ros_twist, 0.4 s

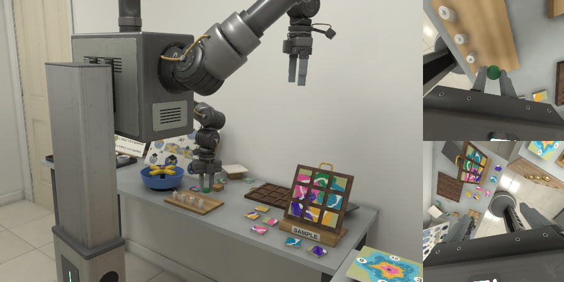R 402 -331 1338, 0 0 -100, -72 -70 0, 110. L 417 48 879, 0 0 -100, 89 -46 0, 27. Base. Camera -545 -888 1415, 70 67 -24, 69 -72 2

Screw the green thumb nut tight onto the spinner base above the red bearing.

right_twist: {linear: {x: 0.000, y: 0.000, z: 0.000}, angular: {x: 0.00, y: 0.00, z: 0.00}}
right_gripper: {position: 0.110}
left_twist: {linear: {x: 0.001, y: 0.015, z: 0.007}, angular: {x: 0.00, y: 0.00, z: 0.23}}
left_gripper: {position: 0.014}
cmd_vel: {linear: {x: 0.000, y: 0.000}, angular: {z: 0.000}}
